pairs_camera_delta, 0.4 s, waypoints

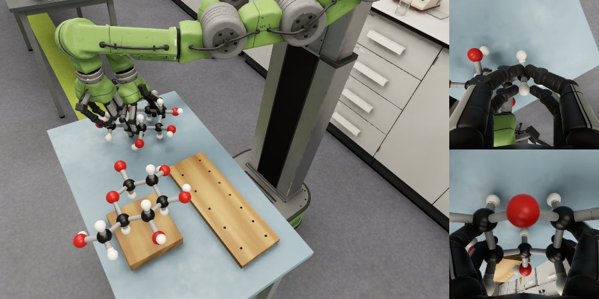R -237 -81 973, 21 78 59, 50 -61 61, 92, tips 16 -58 146, 18 50 145, -18 51 145, -18 -51 145. L -327 -85 872, -8 59 80, -98 -18 3, 0, tips 18 8 145, 18 -7 144, -18 -15 146, -18 16 146. Base. Camera 716, 8 -68 -73

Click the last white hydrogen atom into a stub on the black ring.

R: position x=+0 y=+0 z=+0 rotation rx=-0.1 ry=+0.0 rz=+0.0 grip=-15 thumb thumb_x=+2 thumb_y=+36 thumb_z=-1 index index_x=-1 index_y=-48 index_z=-8 middle middle_x=-1 middle_y=-48 middle_z=-8 ring ring_x=-1 ring_y=+48 ring_z=-7 | L: position x=+0 y=+0 z=+0 grip=+20 thumb thumb_x=+0 thumb_y=+12 thumb_z=+1 index index_x=+0 index_y=-11 index_z=+2 middle middle_x=+0 middle_y=-4 middle_z=+0 ring ring_x=+0 ring_y=+3 ring_z=+0 | base forward=+0 left=+0 turn_left=+0.0
